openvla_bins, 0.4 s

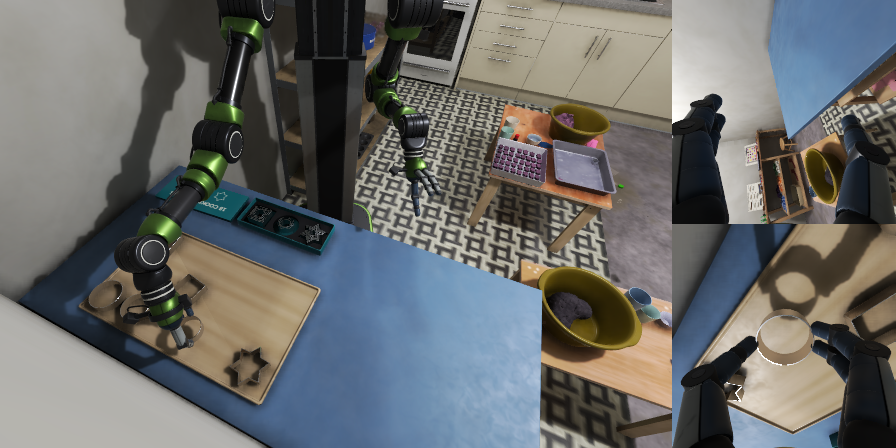R -362 252 754, -1 64 77, -41 -71 58, 58, tips 0 -38 145, 12 37 146, -12 38 146. L 266 -66 931, 16 92 -35, -7 36 93, 126, tips 0 75 145, 12 -74 147, -12 -74 147. Base. Camera 1612, 1 -64 -77

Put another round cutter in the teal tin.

164 74 162 128 128 126 87 128 128 128 128 128 128 128 128 128 128 128 128 128 128 128 255 128 128 128 128 128 128 128 128 128 128 128 128
